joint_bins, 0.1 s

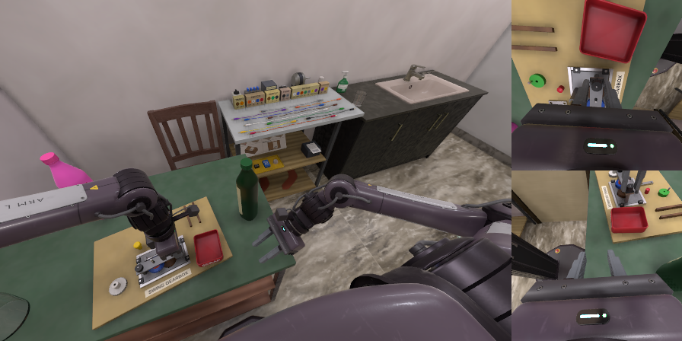R joints -3 70 -25 123 -52 11 29, 320 -132 91, 1 77 -64, 100 -1 0, 40. L joints 93 27 -113 103 -68 -2 77, 433 94 73, 0 0 -100, -100 -4 0, 28. Torso joints 707. Base. Camera 128 -33 668, 62 -27 -73, -40 -92 0

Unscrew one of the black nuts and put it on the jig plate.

128 128 128 127 128 128 127 93 134 125 119 129 135 132 86 64 129 128 128 128
